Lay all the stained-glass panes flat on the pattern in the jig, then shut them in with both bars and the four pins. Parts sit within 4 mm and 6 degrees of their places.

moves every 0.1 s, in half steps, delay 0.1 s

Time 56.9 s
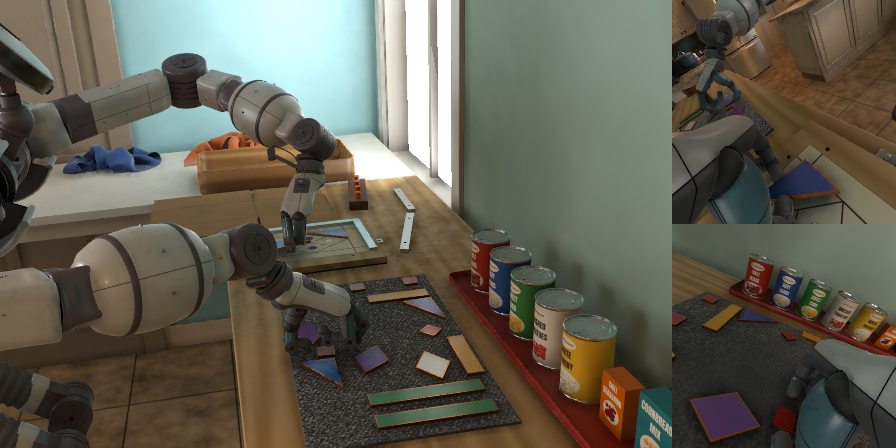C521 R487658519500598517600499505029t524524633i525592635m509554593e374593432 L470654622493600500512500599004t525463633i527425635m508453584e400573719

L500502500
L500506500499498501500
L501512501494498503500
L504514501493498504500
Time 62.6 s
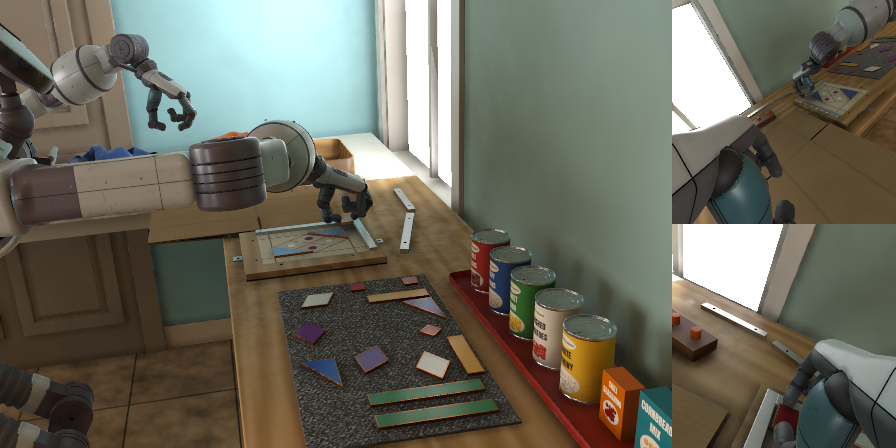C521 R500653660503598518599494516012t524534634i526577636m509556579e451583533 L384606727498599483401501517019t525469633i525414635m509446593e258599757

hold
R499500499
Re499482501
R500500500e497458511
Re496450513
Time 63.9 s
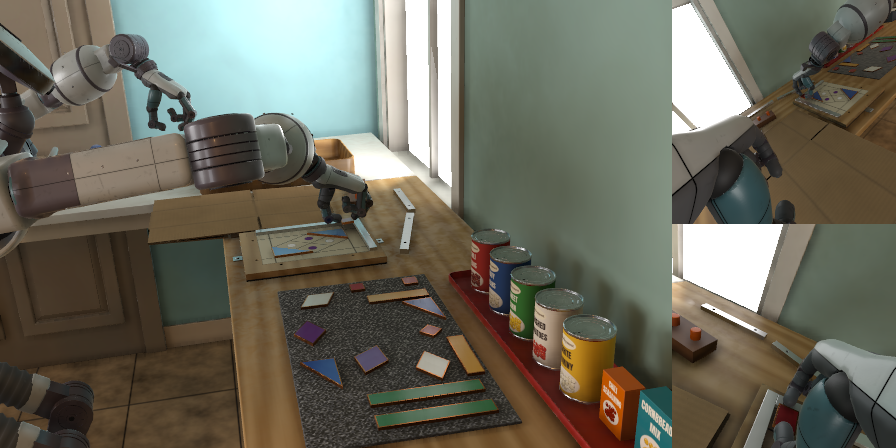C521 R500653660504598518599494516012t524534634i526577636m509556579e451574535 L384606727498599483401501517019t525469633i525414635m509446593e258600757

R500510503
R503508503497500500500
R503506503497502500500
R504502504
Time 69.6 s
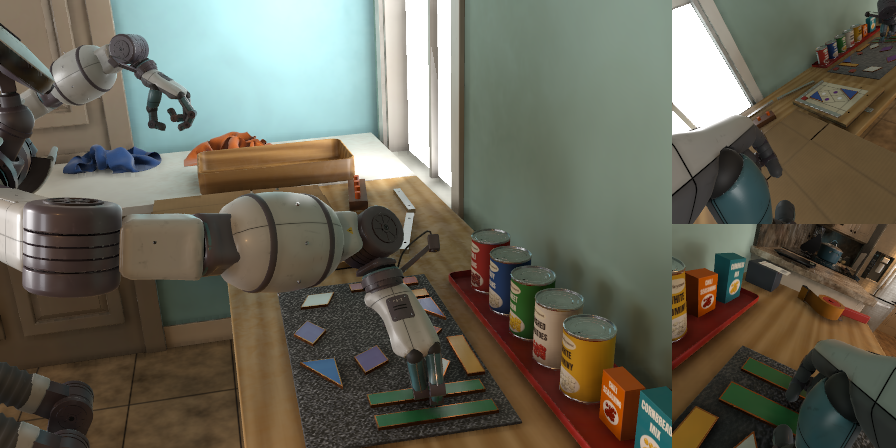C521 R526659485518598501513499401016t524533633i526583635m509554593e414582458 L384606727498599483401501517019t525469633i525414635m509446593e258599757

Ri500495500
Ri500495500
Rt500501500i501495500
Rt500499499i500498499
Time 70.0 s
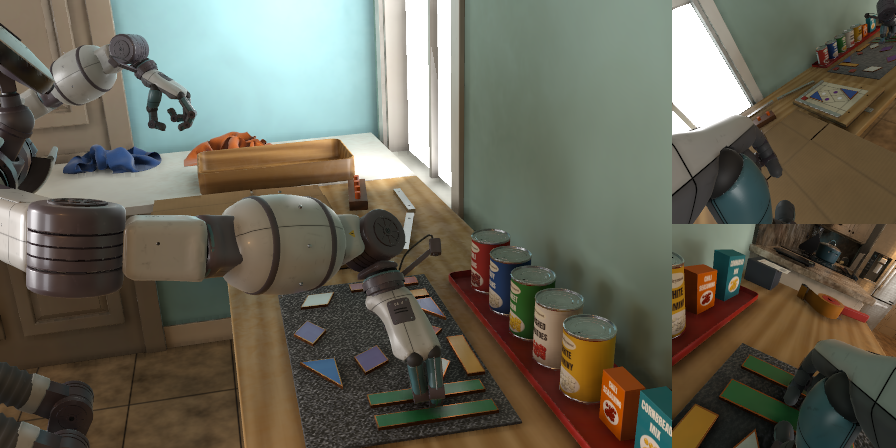C521 R526660485518598501513499401011t524535634i526578636m509554593e414582458 L384606727498599483401501517019t525469633i525414635m509446593e258599757

Rt501504497i501495497m500500497
Rt501509496i501492495m500499496
Rt501511496i502491496
R500492500t501512496i502488495m500500496
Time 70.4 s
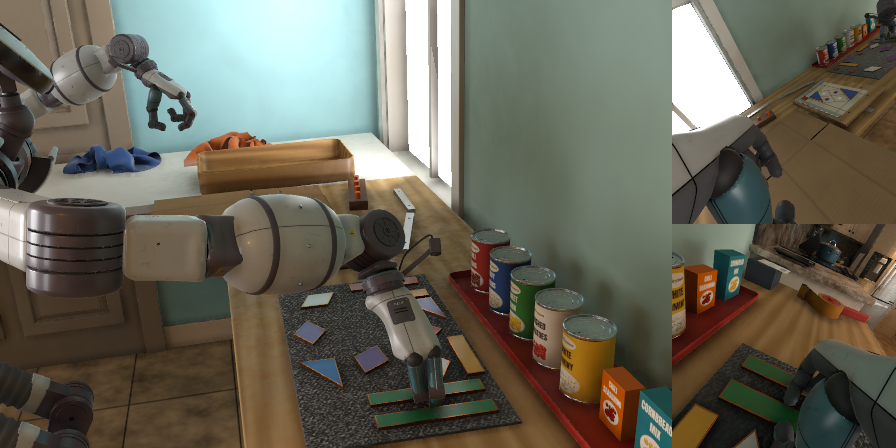C521 R526660485518598501513499401011t525535633i526578635m509554589e414582458 L384606727498599483401501517019t525469633i525414635m509446593e258599757

R500482503501498501500m500500496
R497464511500494500500m500500496e492484494 Le500498500
R490448527500486500500t501513495m500500496e484478490
R481440558500468500500e477478483
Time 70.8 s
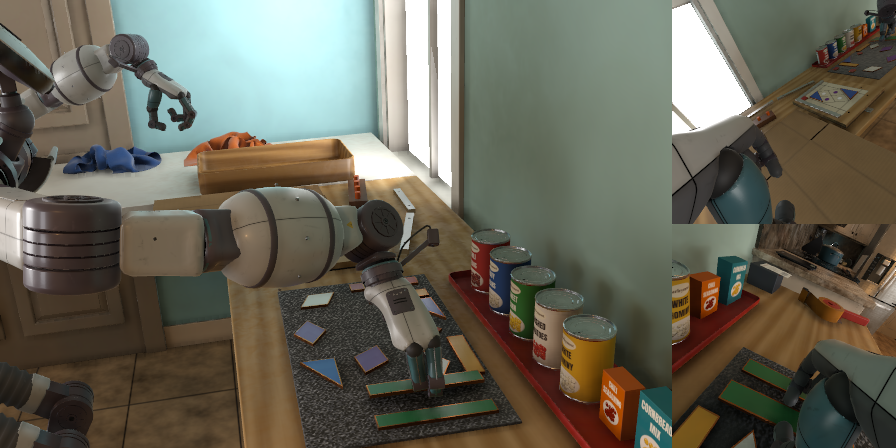C521 R526653488518598502518499402011t525535634i526578635m509554585e413579457 L385606727498599483401501517019t525469633i525414635m509446593e258600757

R471444588500454500500m500500496e473486479
R467458606500444500500e473488479
R463480613500438500500m500501497e482500484
R464492617500434500500e483502486
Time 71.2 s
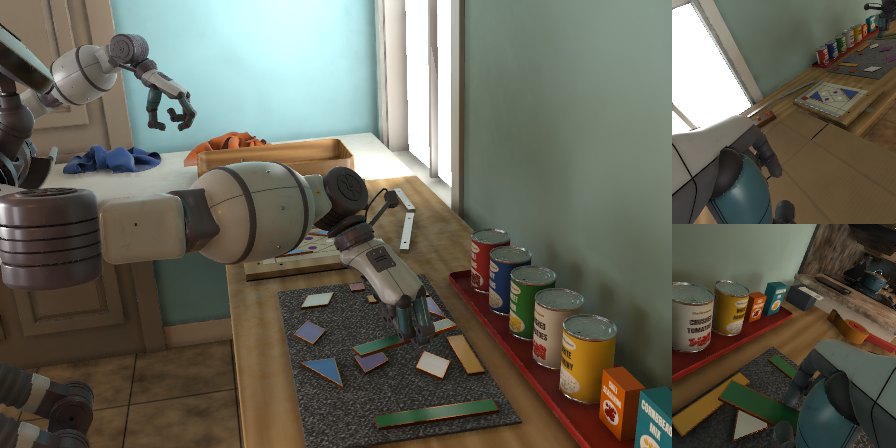C521 R519644509516598507554498416011t525535634i526578635m509554581e408577453 L384606727498599483401501517019t525469633i525414635m509446593e258599757

R463500619500434500500e487500490
R461502620501436501500m500501498e493504493
R463500621503436500500e497500497
R463500619503436500500e504496504
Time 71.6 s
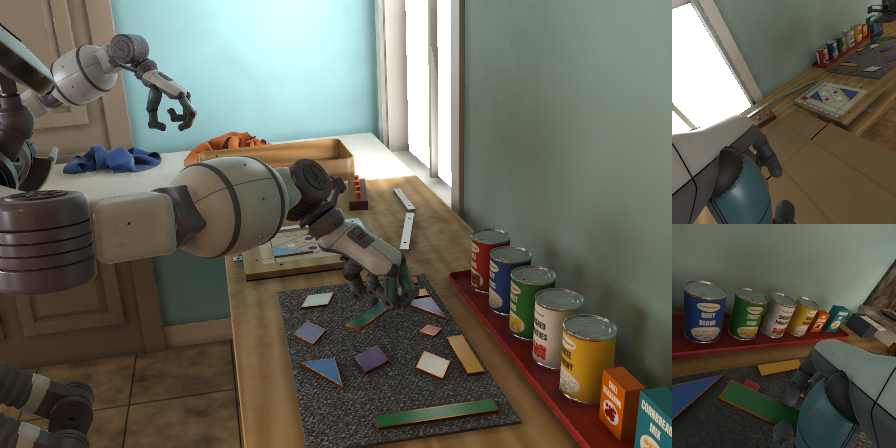C521 R511644534511599513586497449012t525535634i526578635m509556579e407577452 L385606727498599483401501517019t525469633i525414635m509446593e258599757

R463502619503434500500e510496510
R464500620503434500500e514498511
R464502620503434500500e521496518 Le499504501
R464500620503436500500e525494523
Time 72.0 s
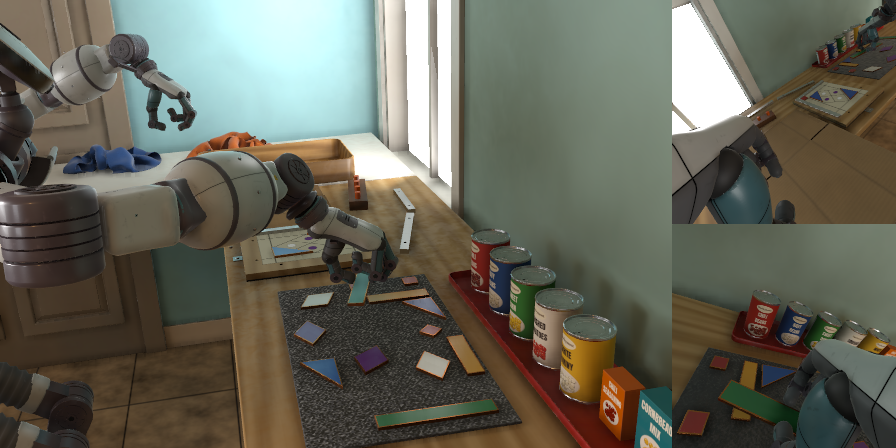C521 R503644559504599516600497494012t525535634i526578635m509556578e411575456 L384606727498599483401501517019t525469633i525414635m509446593e258599757

R464502620503436500500e534492534
R466498621503436500500e537486537
R463502621503434500500e542488545
R464500623503434500500e548490554
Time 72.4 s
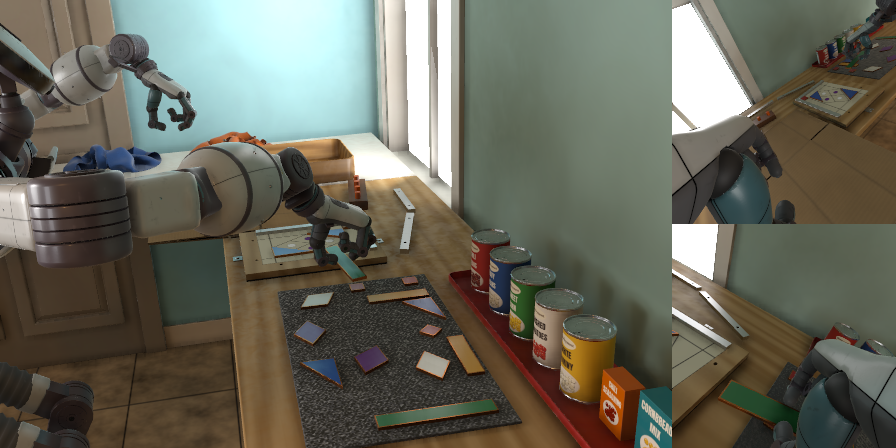C521 R495644584497599516591497540012t525535634i526578635m509556578e419573464 L384606727498599483401501517019t525469633i525414635m509446593e258600757

R466502621503436500500e553492565
R467502623504436501500e555496570
R464500623504436501500e559510579
R464500623503436500500e560520587
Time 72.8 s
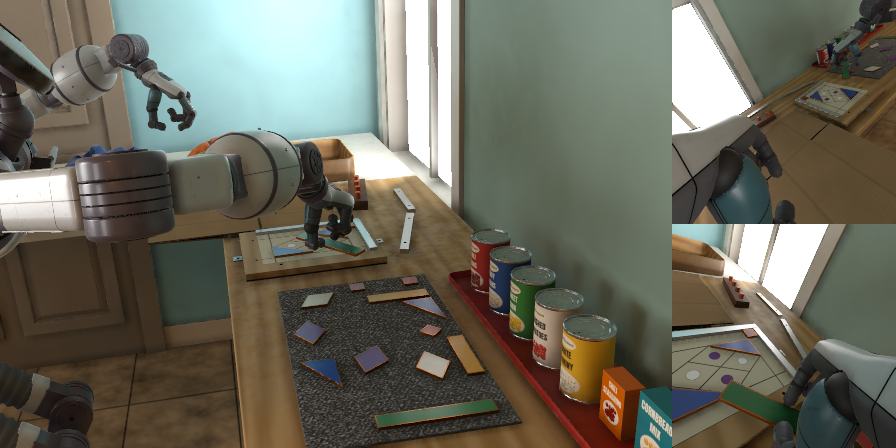C521 R487644610490599513563496577012t525535634i526578635m509556578e430572479 L384606727498599483401501517019t525469633i525414635m509446593e258600757

R464502623503436500500e560532595
R466502624503436503500e560540603
R464502626503436503500e558548612
R464506623503438500500e553554622
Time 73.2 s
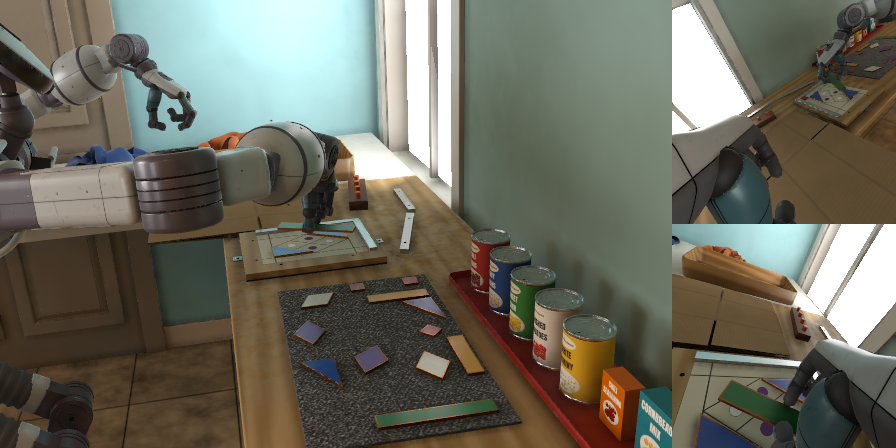C521 R479644635485599507521496598012t525535634i526578635m509556578e443579501 L384606727498599483401501517019t525469633i525414635m509446593e258599757

R464516614501442501500e545554625
R471528590501454501500e531546605
R480542562501468501500e518542575
R490538530503482500500
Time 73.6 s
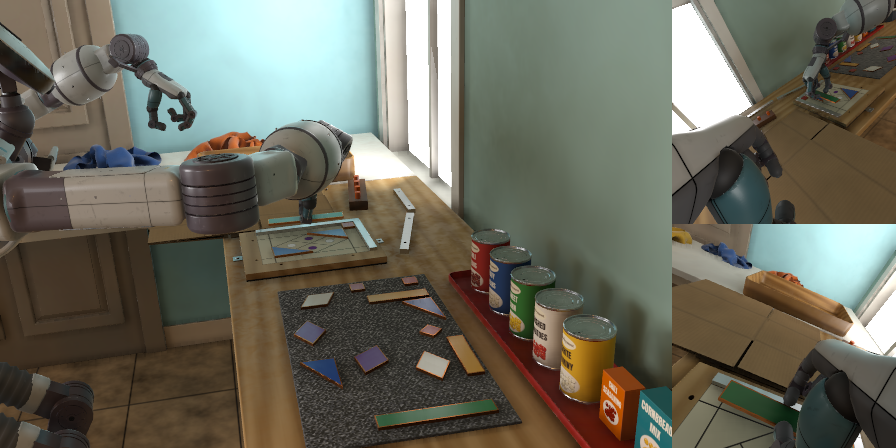C521 R473650654482598502487496599012t525535634i526578635m509556578e450589523 L384606727498599483401501517019t525469633i525414635m509446593e258599757

R497524508
R500510500
hold
hold
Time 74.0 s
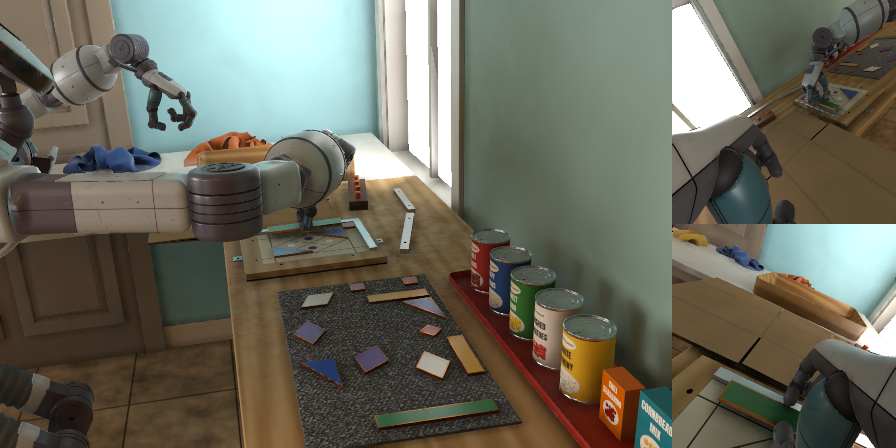C521 R472653656482598502484495598012t525535634i526578635m509556578e451592524 L384606727498599483401501517019t525469633i525414635m509446593e258600757

hold
R501504499507500501500
R503508497513500501500
R503512494517502503500
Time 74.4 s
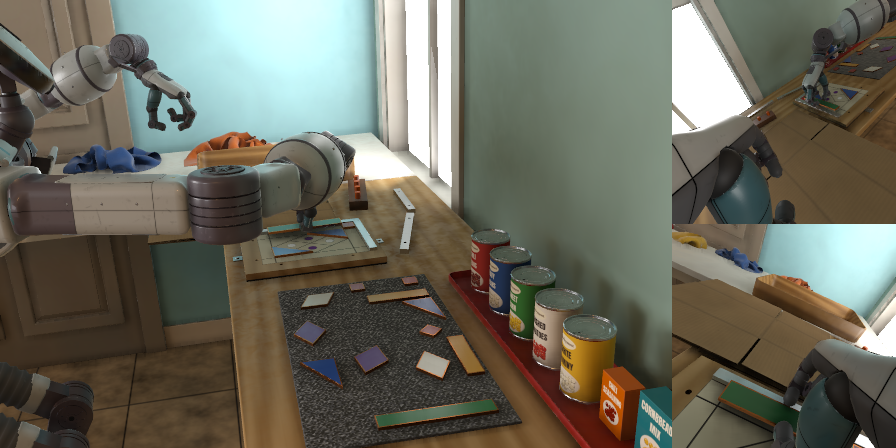C521 R472654656482598507483490598012t525535634i526578635m509556578e450595523 L384606727498599483401501517019t525469633i525414635m509446593e258600757

R501508496518502504500
R501508499
R501502504
hold
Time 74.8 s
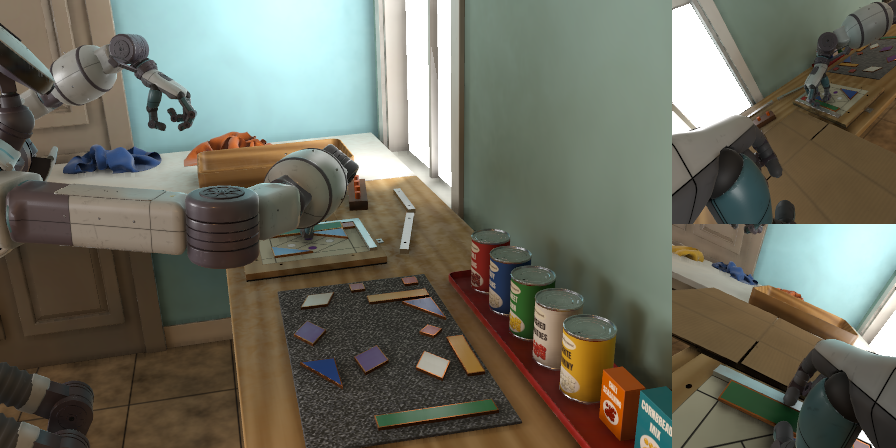C521 R473655656480597515484482597012t525535634i526578635m509556578e449600519 L385606727498599483401501517019t525469633i525414635m509446593e258600757

hold
hold
hold
hold
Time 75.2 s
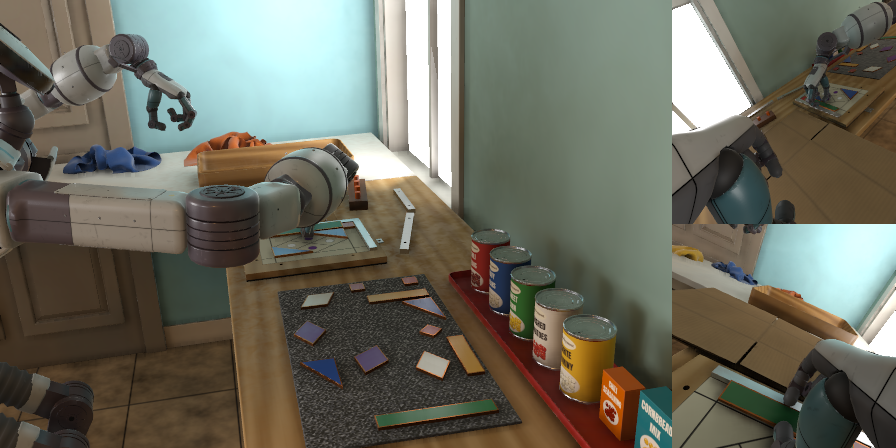C521 R473655656480597515485482597012t525535634i526578635m509556578e449600519 L384606727498599483401501517019t525469633i525414635m509446593e258600757

R501502501t500510496i501491497
Rt500503499i500497499
Rt500499500i500501500
hold
Rt500498500i500502500
